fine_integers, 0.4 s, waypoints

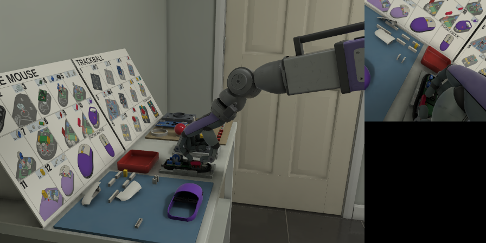R 690 37 30, -5 7 -100, 98 17 -4, 2, tips 18 31 104, 18 64 105, 7 33 78, -8 29 70, -17 31 62. Base. Camera 338 726 371, 48 -83 -29, -87 -50 1
69035,3687,3013,-19652,-23395,-301,241,1794,3107,10417,1804,6393,10459,687,3303,7789,-784,2936,7012,-1698,3086,6241,0,0,0

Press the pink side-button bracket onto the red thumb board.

69023,3690,2766,-19856,-23867,-1537,0,1775,3212,10315,1822,6079,10296,684,3317,7818,-798,2927,6891,-1631,3101,6346,-18,14,0
